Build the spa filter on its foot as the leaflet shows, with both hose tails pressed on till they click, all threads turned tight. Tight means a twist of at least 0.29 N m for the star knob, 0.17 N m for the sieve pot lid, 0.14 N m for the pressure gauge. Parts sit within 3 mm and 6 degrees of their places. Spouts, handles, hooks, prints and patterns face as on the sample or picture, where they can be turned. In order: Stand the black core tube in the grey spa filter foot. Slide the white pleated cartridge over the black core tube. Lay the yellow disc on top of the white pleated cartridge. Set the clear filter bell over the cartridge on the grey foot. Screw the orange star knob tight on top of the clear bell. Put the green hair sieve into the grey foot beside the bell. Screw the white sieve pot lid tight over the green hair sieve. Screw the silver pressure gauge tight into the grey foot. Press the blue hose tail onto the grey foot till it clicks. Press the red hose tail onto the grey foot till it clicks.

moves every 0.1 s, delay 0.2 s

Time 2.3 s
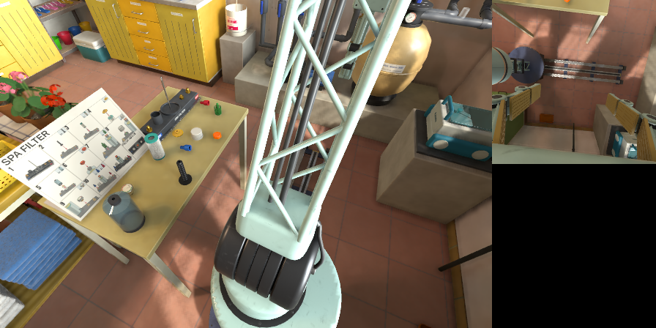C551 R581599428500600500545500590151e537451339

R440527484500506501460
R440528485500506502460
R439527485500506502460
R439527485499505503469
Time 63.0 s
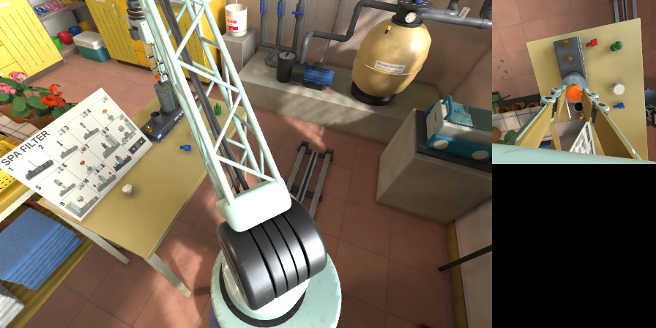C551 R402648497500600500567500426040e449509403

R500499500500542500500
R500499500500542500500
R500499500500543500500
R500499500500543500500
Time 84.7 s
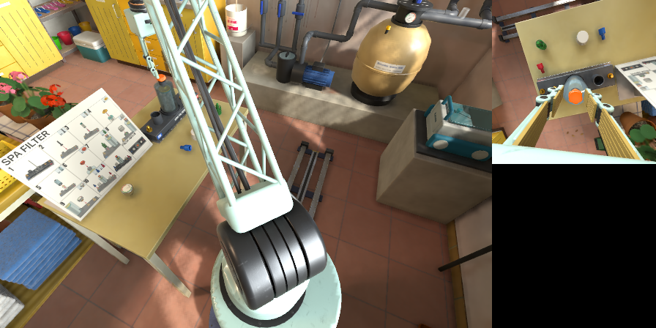C551 R409641495500600500433501426054e453504400

R563524495499471500500
R561530504499471499500
R559534513499472499500
R554538519499473498500
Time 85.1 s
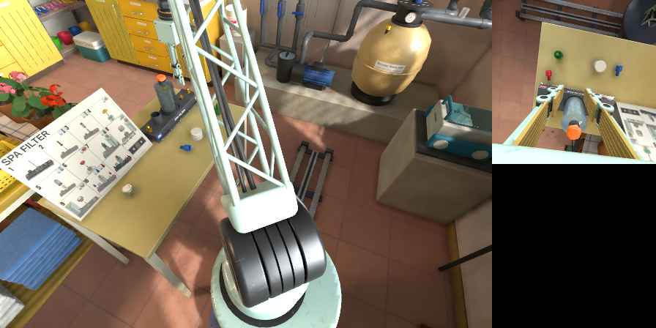C551 R435647491499600501469500405054e467495398

R549545521500473498500
R541549520500474499500
R530551515501483499500
R518549510501493499500
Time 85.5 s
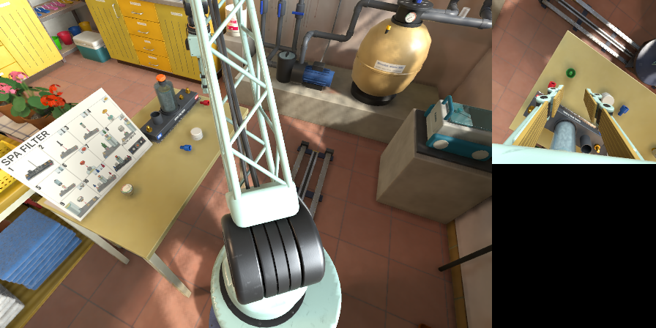C551 R456664498499600499508499400054e477503408

R508537504
R502523502
R500510500
hold
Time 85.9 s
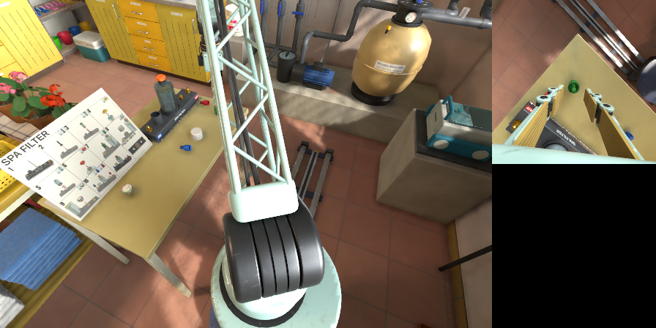C551 R463681501499600498519499402054e481515418

hold
hold
R500509500500500500482
R500517500
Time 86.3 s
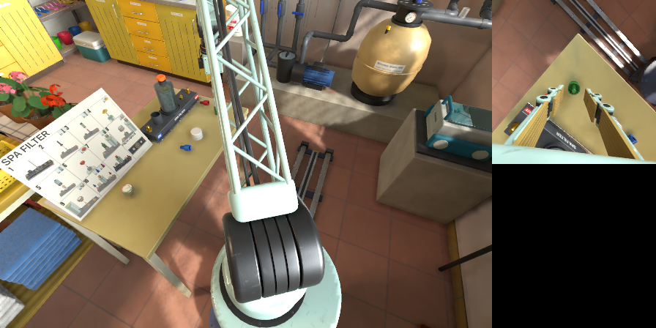C551 R463683501500600500519500402054e481516419

R500519500
R500513500
R500505500501500500500
hold
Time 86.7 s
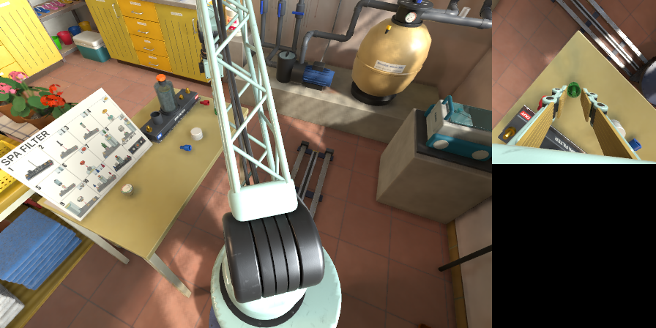C551 R463689501500600499519499402036e481520420

hold
hold
R500500500500500500473
hold
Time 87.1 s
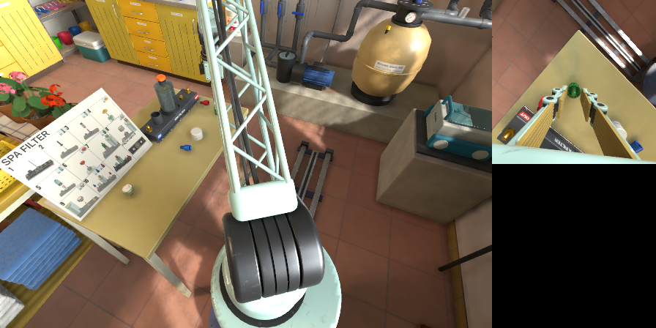C551 R463690501500600500519500402036e480520421

hold
hold
hold
hold
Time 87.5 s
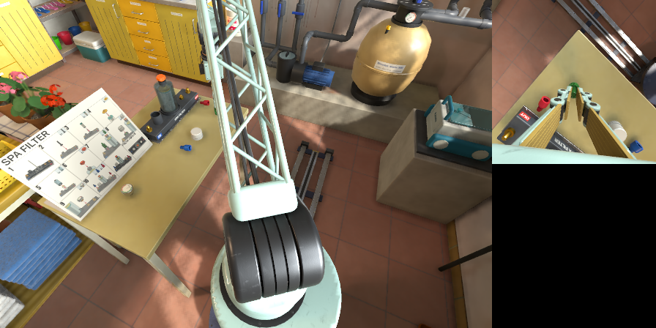C551 R463690501500600500519500402011e480520421

hold
R500500500500500500497
hold
hold
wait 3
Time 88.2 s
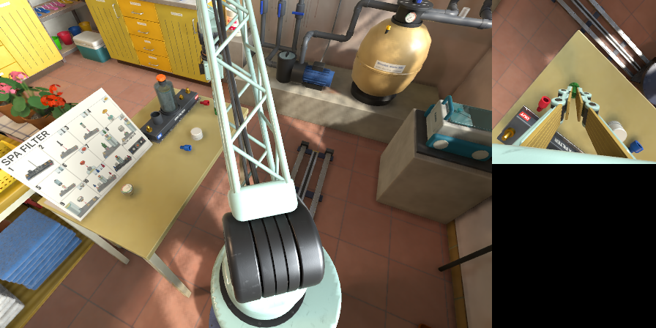C551 R463690501500600500519500402010e480520421

R494488496500498500500
R486476489500495500500
R472467477500492500500
R461469468500490499500
R454471463500489499500
R451471463499489500500
